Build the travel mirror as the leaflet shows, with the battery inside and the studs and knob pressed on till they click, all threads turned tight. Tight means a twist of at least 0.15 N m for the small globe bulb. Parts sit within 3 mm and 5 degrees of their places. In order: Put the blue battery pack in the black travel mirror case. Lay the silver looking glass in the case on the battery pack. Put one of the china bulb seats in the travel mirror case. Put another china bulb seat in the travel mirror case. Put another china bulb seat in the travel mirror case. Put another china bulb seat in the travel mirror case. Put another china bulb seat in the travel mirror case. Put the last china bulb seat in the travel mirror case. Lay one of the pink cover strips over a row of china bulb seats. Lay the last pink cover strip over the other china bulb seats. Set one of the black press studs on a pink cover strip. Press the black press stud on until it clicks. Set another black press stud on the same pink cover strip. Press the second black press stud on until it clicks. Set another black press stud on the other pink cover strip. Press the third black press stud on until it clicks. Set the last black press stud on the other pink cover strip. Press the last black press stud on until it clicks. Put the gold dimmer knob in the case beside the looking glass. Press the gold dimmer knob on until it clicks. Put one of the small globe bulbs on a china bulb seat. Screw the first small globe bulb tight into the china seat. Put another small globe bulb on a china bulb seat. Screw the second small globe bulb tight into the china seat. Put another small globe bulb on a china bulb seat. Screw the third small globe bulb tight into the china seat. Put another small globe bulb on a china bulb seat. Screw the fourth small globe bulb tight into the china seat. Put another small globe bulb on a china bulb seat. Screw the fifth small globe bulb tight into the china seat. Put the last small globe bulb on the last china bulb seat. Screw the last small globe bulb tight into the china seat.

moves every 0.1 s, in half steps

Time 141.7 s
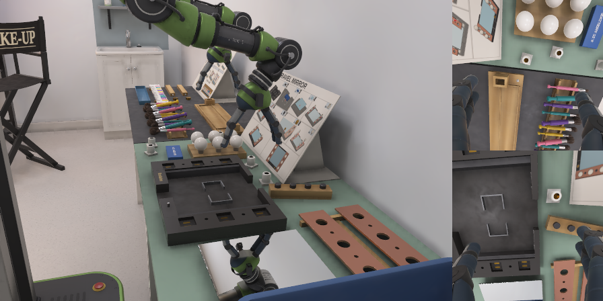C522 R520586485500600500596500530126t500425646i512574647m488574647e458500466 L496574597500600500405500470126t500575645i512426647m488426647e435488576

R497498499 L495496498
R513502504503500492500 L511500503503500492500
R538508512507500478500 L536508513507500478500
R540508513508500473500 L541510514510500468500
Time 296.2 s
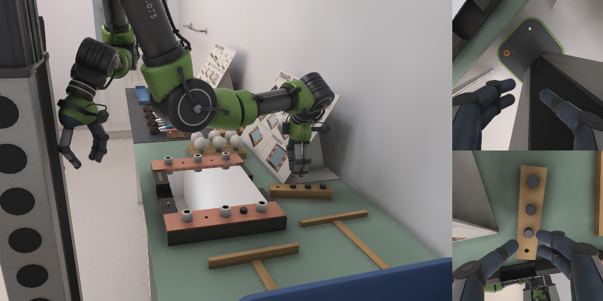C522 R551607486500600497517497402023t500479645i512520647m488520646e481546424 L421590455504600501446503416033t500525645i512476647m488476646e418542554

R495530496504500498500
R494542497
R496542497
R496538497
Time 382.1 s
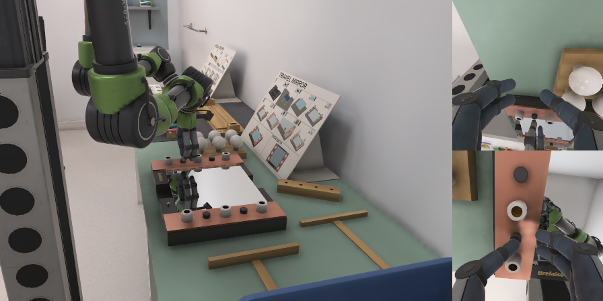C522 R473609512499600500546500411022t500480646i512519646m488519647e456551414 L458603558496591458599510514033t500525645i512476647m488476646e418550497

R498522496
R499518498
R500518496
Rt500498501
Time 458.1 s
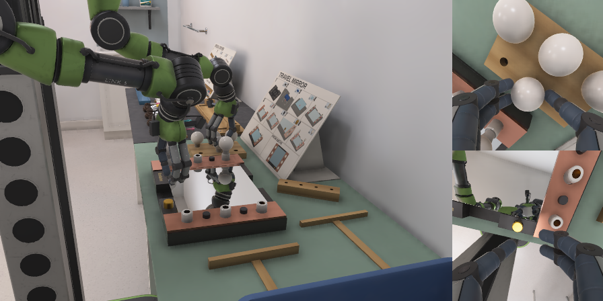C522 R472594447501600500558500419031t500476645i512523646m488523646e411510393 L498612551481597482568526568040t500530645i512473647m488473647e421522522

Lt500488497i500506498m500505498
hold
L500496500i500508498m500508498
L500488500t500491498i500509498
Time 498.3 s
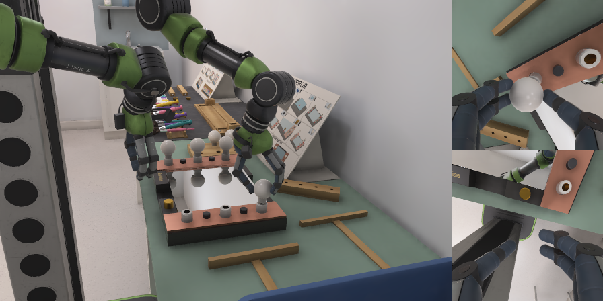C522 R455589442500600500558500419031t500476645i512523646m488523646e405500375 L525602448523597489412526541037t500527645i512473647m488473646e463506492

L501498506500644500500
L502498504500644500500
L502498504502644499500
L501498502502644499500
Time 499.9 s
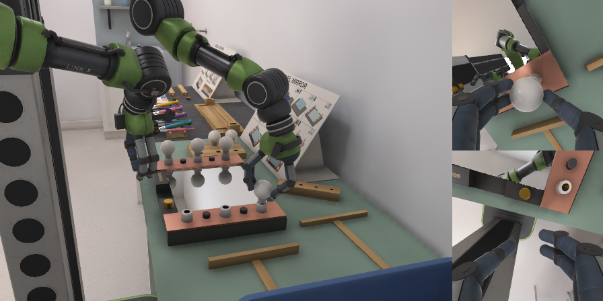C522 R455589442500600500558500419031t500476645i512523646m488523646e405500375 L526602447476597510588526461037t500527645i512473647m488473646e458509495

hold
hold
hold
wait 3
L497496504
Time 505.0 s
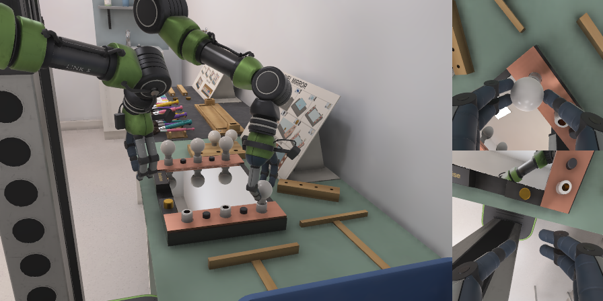C522 R455589442500600500558500419031t500476645i512523646m488523646e405500376 L525602447511597522454525415037t500528645i512473646m488474646e461508494

L499500503499532498500m500512497
L497500504501562497500
L496500505502592499500
L496500505502616499500
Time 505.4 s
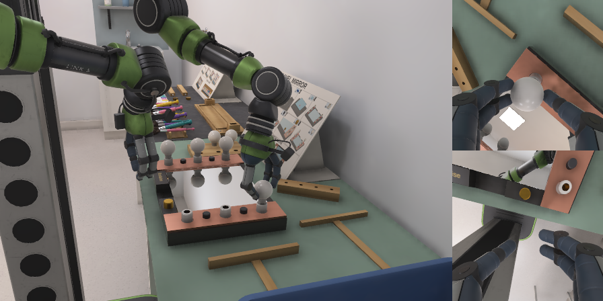C522 R455589442500600500558500419031t500476645i512523646m488523646e405500375 L525602447517597519437526427037t500528645i512474646m488474646e461508494

L497500506500630500500
L497500508501636502500
L499500507501638502500
L499500507503638501500
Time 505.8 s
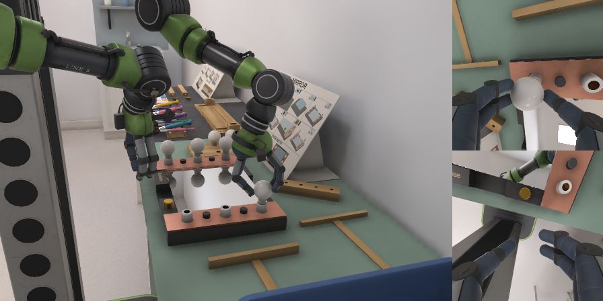C522 R455589442500600500558500419031t500476645i512523646m488523646e405500375 L524602448526597500403526500037t500528645i512474646m488474646e463506492

L501500506502638499500
L501500506502638499500
L503500505502638499500
L505500504502640499500
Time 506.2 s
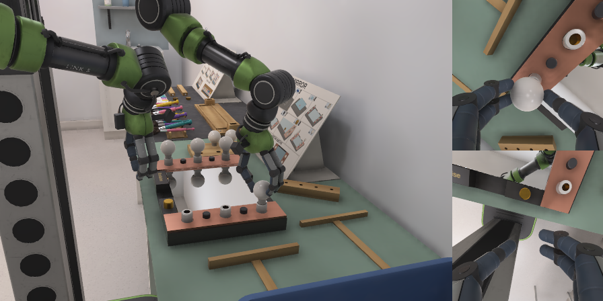C522 R455589442500600500558500419031t500476645i512523646m488523646e405500376 L524602448520597483427526563037t500528645i512474646m488474646e463506492

L505500504502640499500
L504500503502640499500
L504500503502640499500
L503500501502638499500
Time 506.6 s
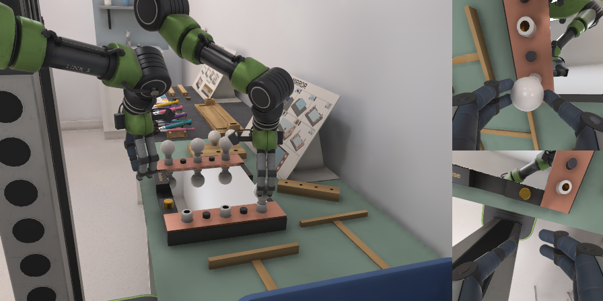C522 R455589442500600500558500419031t500476645i512523646m488523646e405500376 L525602448498597474507526596037t500528645i512474646m488474646e462507492

L504500500501638497500
L504500498499638498500
L502500499499640498500
L502500499499638498500
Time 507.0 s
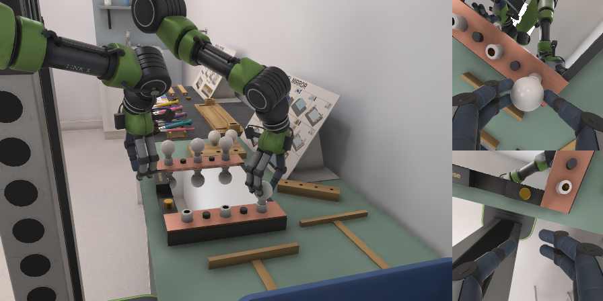C522 R455589442500600500558500419031t500476645i512523646m488523646e405500376 L525602448480597484575526561037t500528645i512474646m488474646e460508493

L499500498501634497500
L501500497501618497500
L499500498499598498500
L500500500499568498500
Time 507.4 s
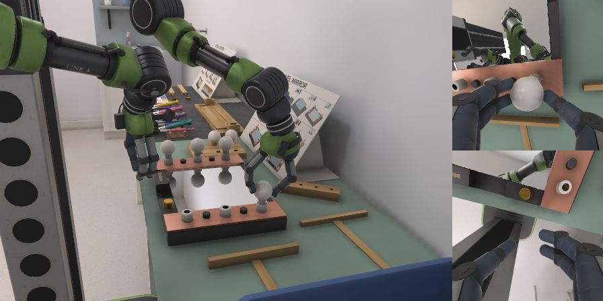C522 R455589442500600500558500419031t500476645i512523646m488523646e405500376 L526602447475597501597525497037t500528645i512473646m488474646e459509494

hold
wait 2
L499500503500502500500
hold
Lt500489497i500509498m500508498
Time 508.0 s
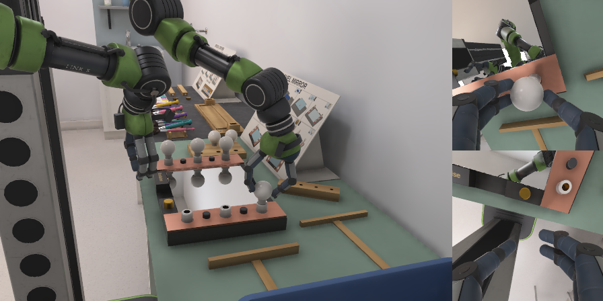C522 R455589442500600500558500419031t500476645i512523646m488523646e405500376 L526602447475597505595525482037t500528645i512473647m488474646e458509494

Lt500496499i500503499m500503499
Lt500501500i500499500m500499500
Lt500502500i500498500m500498500
Lt500503500i500497500m500497500
Lt500504500i500496500m500496500
Lt500505500i500495500m500495500
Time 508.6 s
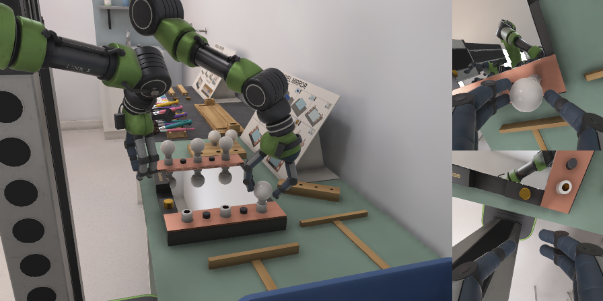C522 R455589442500600500558500419031t500476645i512523646m488523646e405500375 L526602448475597505595525481046t500532645i512469647m488469646e458509494

hold
Lt500502501i500498500
hold
L498496501
R494498501 L498494501
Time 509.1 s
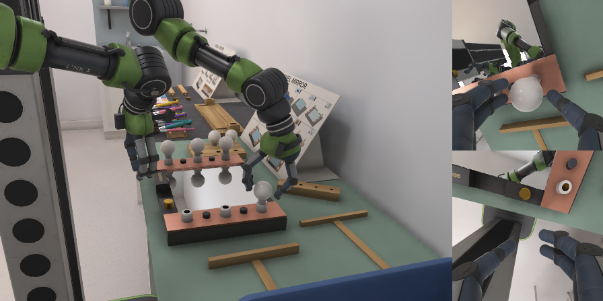C522 R455589442500600500558500419031t500476645i512523646m488523646e405500375 L526602448475597505595525481051t500535646i512466647m488466646e458509495

R488496499 L498488501
R486496498 L498482501
R483496498 L496472502
R482496496 L497456511500496500500
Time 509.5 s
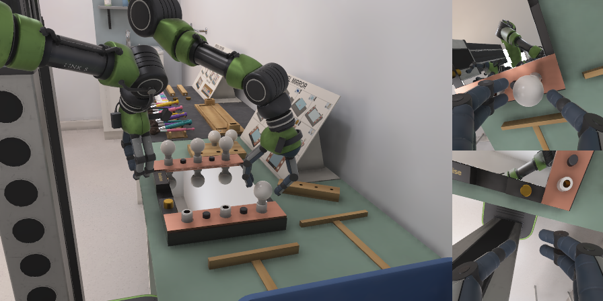C522 R453589441500600500558500419031t500476645i512523646m488523646e407499372 L526599448476597505595525481051t500535646i512466647m488466646e457510495

R480494497 L495442525500488500500
R479494495 L491446561500470500500
R478492496 L485460600498450501500
R478492496 L480478635498430501500
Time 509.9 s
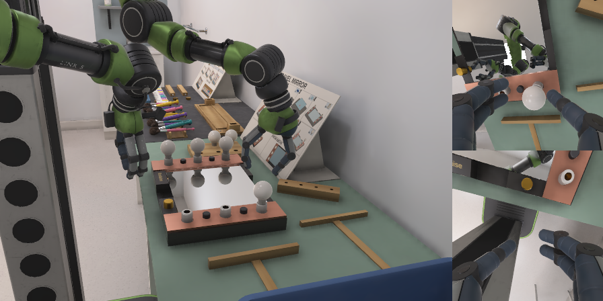C522 R450588440500600500558500419031t500476645i512523646m488523646e410496366 L524591458475597500597525500051t500535646i512466647m488466646e450515502

R476492497 L477488650500414500500
R476494497 L478496652501406502500
R478494496 L478500647501404502500
R479494495 L478500640501402502500
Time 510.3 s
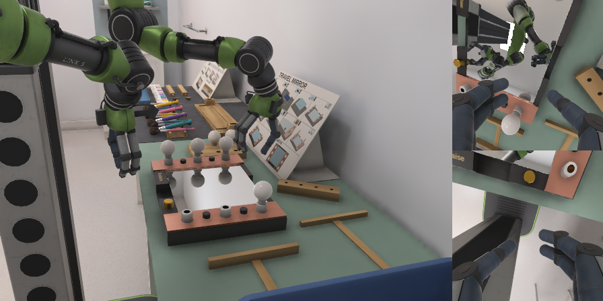C522 R446587440500600500558500419031t500476645i512523646m488523646e419494357 L521590480478597488586525543051t500535646i512466647m488466646e440519513

R479494495 L478500635501402502500
R480494497 L480500630503402501500
R482494496 L480502630503402501500
R485494497 L481502627503402501500
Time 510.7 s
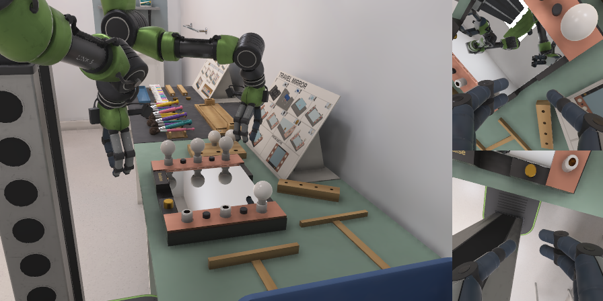C522 R443586439500600500558500419031t500476645i512523646m488523646e434493350 L518590502488597477549526583051t500535646i512466647m488466646e433521519

R483496498 L478502627501402502500
R483496498 L480500626501402502500
R485496497 L478500627501402502500
R487496498 L480500630501402502500
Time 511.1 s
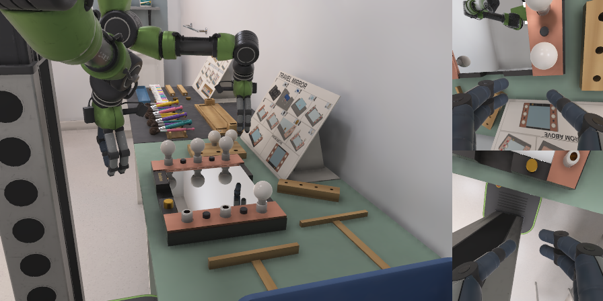C522 R441585438500600500558500419031t500476645i512523646m488523646e452492347 L515590526503596474488526596051t500535646i512466647m488466646e429521522

R488496499 L477500634503402501500
R487496500 L477500638503404501500
R488496499 L477502641503406501500
R488496499 L477508638501412502500
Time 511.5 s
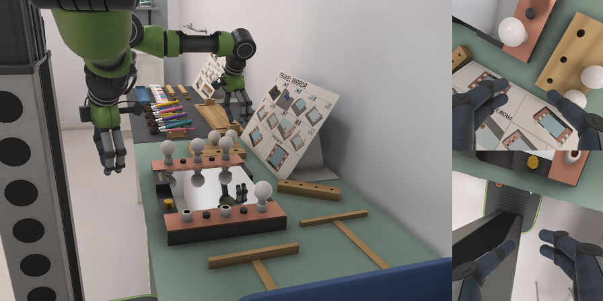C522 R439584438500600500558500419031t500476645i512523646m488523646e467491348 L512590549517597480438526574051t500535646i512466647m488466646e430521524

R490498498 L478518631501420502500
R493498499 L481530611500434500500
L485542587500450500500
L489548556502468499500
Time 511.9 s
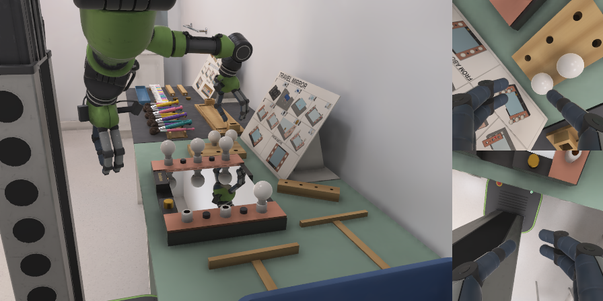C522 R438584438500600500558500419031t500476645i512523646m488523646e475491350 L509596568523596487415526546051t500535646i512466647m488466646e435520529

L492546531503482501500
L496532513
hold
hold
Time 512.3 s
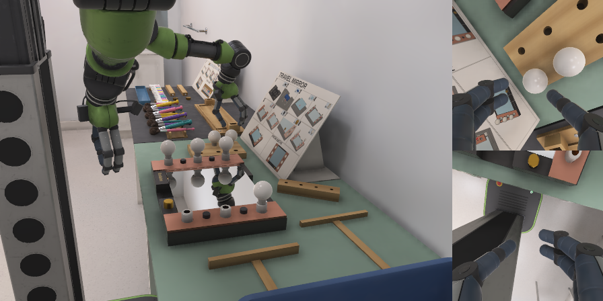C522 R438584437500600500558500419031t500476645i512523646m488523646e475491350 L509601571523597489413526542051t500535646i512466647m488466646e437520531

hold
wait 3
R496500500 L497500499
hold
R496500502
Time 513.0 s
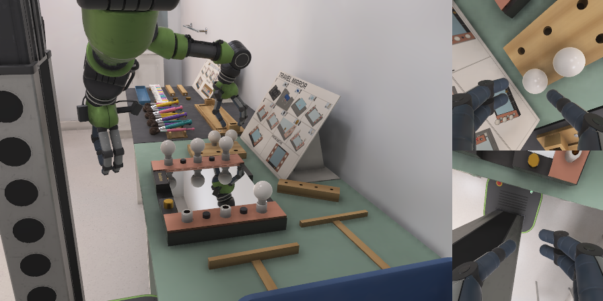C522 R438584437500600500558500419031t500476645i512523646m488523646e476491351 L508601571523597489413525542051t500535646i512466647m488466646e437520531

R496498502 L499500498
hold
hold
hold
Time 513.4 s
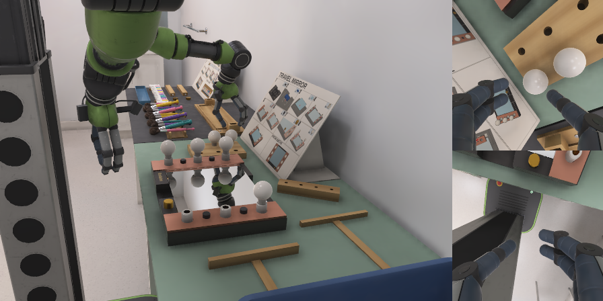C522 R438584438500600500558500419031t500476645i512523646m488523646e477491351 L509601570523597489413525542051t500535646i512466647m488466646e437520530

L494516501
L492532502499498498500
L492546502
L496546500
